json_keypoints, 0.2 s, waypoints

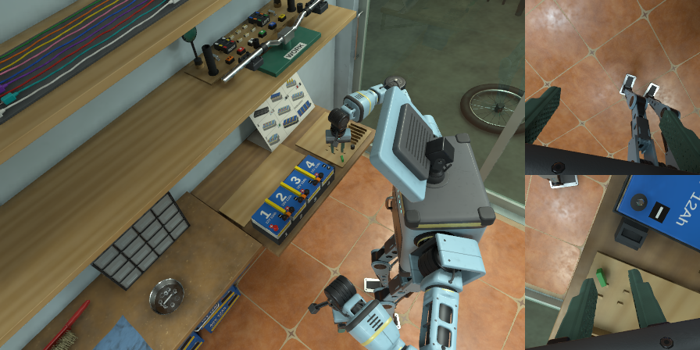R 294 -400 154, 0 1 -100, 100 5 0, 34. L 313 381 229, 0 0 -100, 15 -99 0, 104. Base. Camera 357 728 1474, 17 -59 -79, -98 -10 -14
{"right": {"points": [293.8, -401.4, 273.6, 266.9, -401.7, 153.6, 320.6, -398.8, 153.7]}, "left": {"points": [312.5, 381.0, 349.3, 322.1, 319.6, 229.4, 303.1, 442.1, 229.2]}, "base": [0.0, 0.0, 0.000]}

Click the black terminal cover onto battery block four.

{"right": {"points": [265.2, -443.6, 263.6, 238.3, -444.4, 143.6, 292.0, -440.5, 143.7]}, "left": {"points": [312.3, 380.9, 349.3, 322.0, 319.6, 229.3, 302.9, 442.1, 229.3]}, "base": [0.1, 0.0, 0.000]}
